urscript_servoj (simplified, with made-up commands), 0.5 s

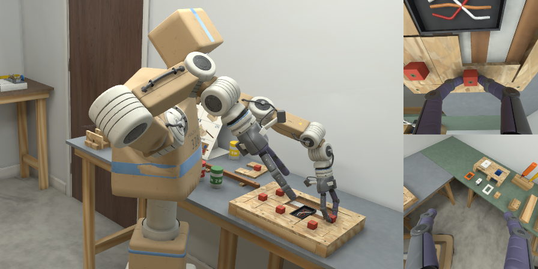R joints 34 113 17 142 -79 17 -122, 322 -435 1280, 68 -7 -73, -4 -100 6, 126, tips 0 -74 146, 0 74 147. L joints 81 -4 -120 20 -47 25 1, 594 138 919, 27 -23 -94, 63 78 -1, 25, tips 0 21 146, 0 -21 146. Torso joints 599. Base. Camera 160 -1376 1675, -3 95 -31, 100 5 7
right: servoj([0.5881, 1.9753, 0.2938, 2.4818, -1.3764, 0.2903, -2.1276])
right: rq_move(0)
right: set_thumb([0.000, -0.074, 0.146])
right: set_index([0.000, 0.074, 0.147])
left: servoj([1.4150, -0.0724, -2.0969, 0.3476, -0.8217, 0.4442, 0.0245])
left: rq_move(205)
left: set_thumb([0.000, 0.021, 0.146])
left: set_index([0.000, -0.021, 0.146])
set_torso([0.599])
set_base([0.000, 0.000, 0.0000])

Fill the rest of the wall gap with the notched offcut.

right: servoj([0.5886, 1.9771, 0.2957, 2.4856, -1.3752, 0.2914, -2.1234])
left: servoj([1.5443, 0.2918, -1.8195, 0.9401, -0.9907, 0.1100, 0.0327])
left: rq_move(167)
left: set_thumb([0.000, 0.030, 0.146])
left: set_index([0.000, -0.030, 0.146])
set_base([0.000, 0.000, 0.0005])
